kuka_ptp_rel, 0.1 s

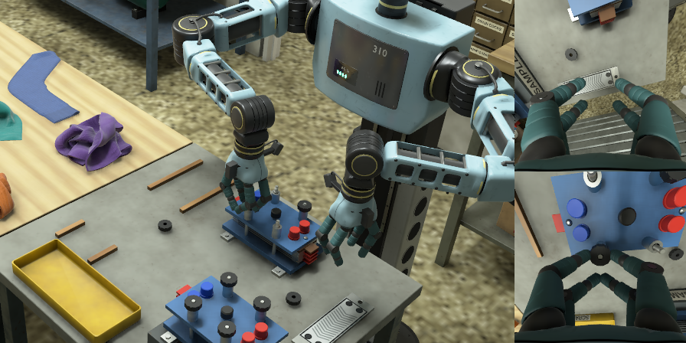R joints 83 20 -89 94 -97 90 168, 451 -21 112, 0 0 -100, 8 100 0, 22, tips 19 -19 130, 19 20 131, -19 6 126, -19 -6 127. L joints 79 60 -79 115 -94 94 -143, 434 230 144, 0 0 -100, -96 29 0, 39, tips 18 28 131, 19 -28 131, -19 -27 131, -19 27 131. Torso joints 743. Base. Camera 1442 819 1125, -63 -52 -58, -68 73 9

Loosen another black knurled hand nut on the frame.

R: PTP_REL {A1 0.21, A2 -0.48, A3 -0.16, A4 -0.33, A5 0.16, A6 -0.09, A7 -6.82}
R: GRIP(7.1)
L: GRIP(38.6)
